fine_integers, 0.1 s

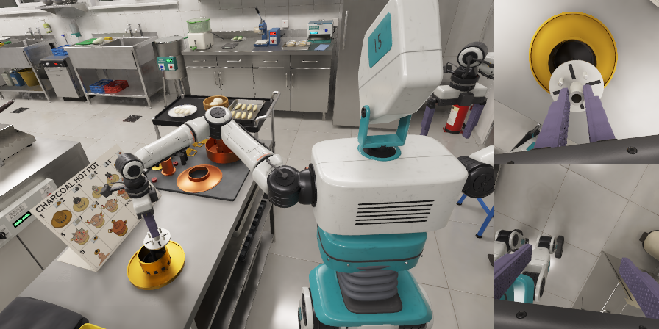R 299 -309 330, 0 0 -100, 0 -100 0, 128. L 97 665 157, 0 0 -100, 91 42 0, 20. Base. Camera -570 290 859, 82 6 -57, 2 -100 -8
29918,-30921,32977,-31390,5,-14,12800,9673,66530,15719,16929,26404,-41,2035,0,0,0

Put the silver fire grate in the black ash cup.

29946,-30982,32949,-31398,5,-11,12800,9150,66893,15845,16947,26451,-3,17,-4,3,-3
